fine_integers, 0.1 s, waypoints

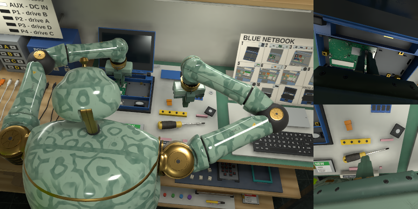R 403 -274 973, 5 1 -100, 17 -99 0, 0. L 567 16 876, 0 0 -100, 0 -100 0, 7. Base. Camera -261 -186 1842, 60 2 -80, 8 -100 3
40292,-27358,97347,-31219,-2670,-860,0,56685,1613,87618,-31368,73,-53,699,0,0,0

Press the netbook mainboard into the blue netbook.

40331,-27377,97314,-31262,-2731,-1017,0,56696,1586,87613,-31437,63,-129,1399,38,9,-2
